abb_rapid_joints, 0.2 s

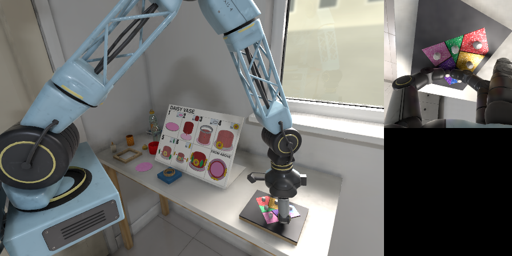R joints 19 43 -6 115 7 16 -64, 627 -257 785, 10 -8 -99, 82 58 4, 9, tips 0 -18 158, 30 114 166, 0 14 160, -30 113 166. Torso joints 490. Camera 102 -534 1326, 52 76 -38, 81 -58 -6
MoveAbsJ [19.1,42.7,-5.6,114.7,6.9,15.5,-64.5], vmax, fine, tool0;
g_MoveTo 9.5;
Set_thumb [0.0,-18.4,157.6];
Set_index [30.3,113.9,166.1];
Set_middle [0.0,14.4,160.1];
Set_ring [-30.3,113.3,165.5];
Set_torso [489.9];

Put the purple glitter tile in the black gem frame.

MoveAbsJ [19.2,43.3,-5.4,114.6,6.9,15.0,-64.5], vmax, fine, tool0;
g_MoveTo 5.7;
Set_thumb [0.0,-17.2,157.2];
Set_index [30.3,117.8,162.8];
Set_middle [0.0,12.2,159.2];
